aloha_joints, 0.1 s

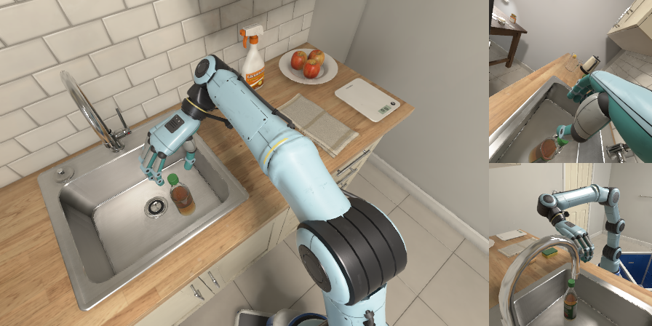R joints -36 7 16 75 50 96 -105, 588 450 1083, -20 17 -97, -74 62 26, 66, tips 18 13 148, 25 97 149, 5 98 149, -15 98 145, -32 101 130. Camera 275 215 1627, 55 8 -83, 14 -99 -1
[-0.624, 0.119, 0.282, 1.308, 0.878, 1.676, -1.830, 0.58, 0.018, 0.013, 0.148, 0.025, 0.097, 0.149, 0.005, 0.098, 0.149, -0.015, 0.098, 0.145, -0.032, 0.101, 0.130]

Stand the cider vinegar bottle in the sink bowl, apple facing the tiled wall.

[-0.622, 0.102, 0.285, 1.323, 0.879, 1.669, -1.825, 0.58, 0.018, 0.013, 0.148, 0.025, 0.097, 0.149, 0.005, 0.098, 0.149, -0.015, 0.098, 0.145, -0.032, 0.100, 0.130]
